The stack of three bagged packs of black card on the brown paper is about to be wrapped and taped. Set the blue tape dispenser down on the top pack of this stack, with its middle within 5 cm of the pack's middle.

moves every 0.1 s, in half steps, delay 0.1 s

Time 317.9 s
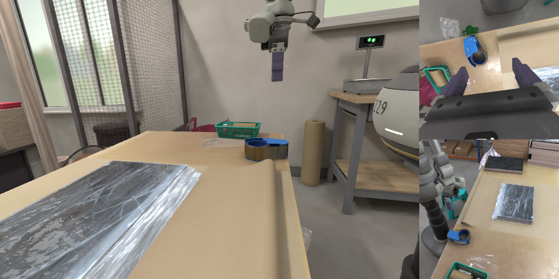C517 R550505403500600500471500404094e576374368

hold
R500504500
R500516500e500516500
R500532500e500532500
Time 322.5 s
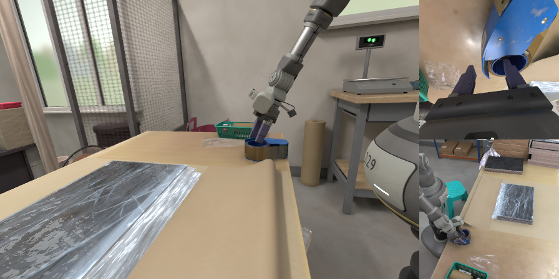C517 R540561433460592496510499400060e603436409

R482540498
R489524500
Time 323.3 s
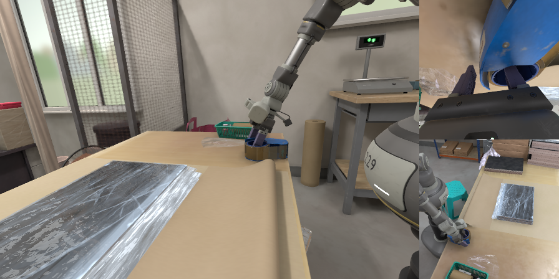C517 R537568433460592496510500400060e599443412

hold
R500500500500500500460
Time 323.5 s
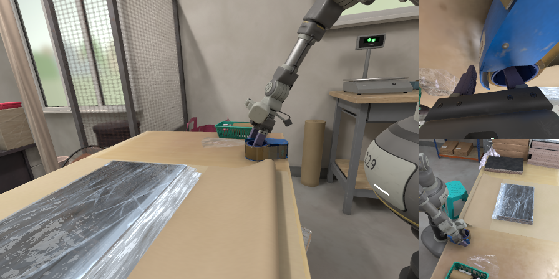C517 R537568433460592496510500400046e599443412

R501498499500500500465
hold
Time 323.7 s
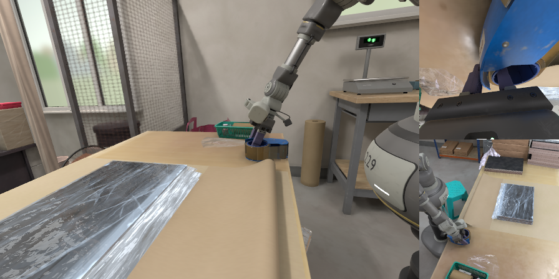C517 R537568433460592496510500400032e599443412

R500500500
R499490499
R496474499
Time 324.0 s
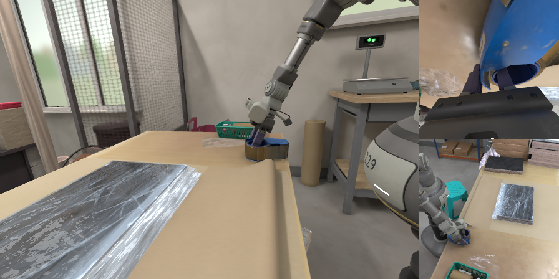C517 R537568433461592496510500400032e599443412

R486446491
R469422480
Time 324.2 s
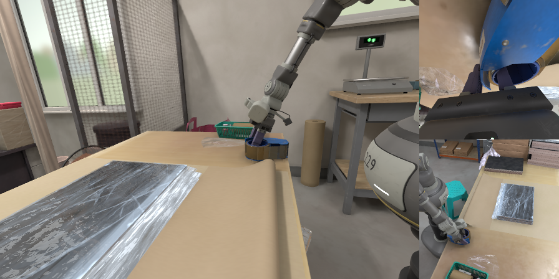C517 R537567433460592496510500400032e599441411

R448410464
R429410450
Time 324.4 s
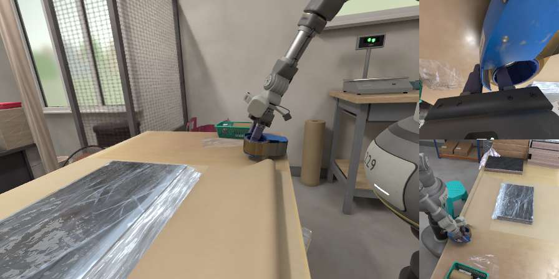C517 R535560432460591496509500400031e599436409

R414422441
R405436434
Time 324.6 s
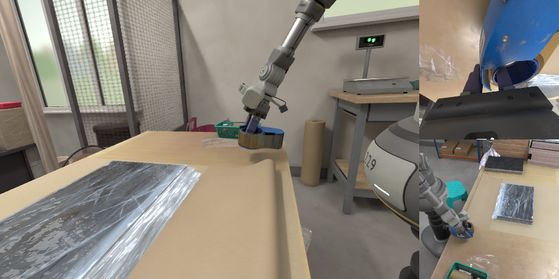C517 R529552428460591497509500400031e595429405

R398448432
R395456429
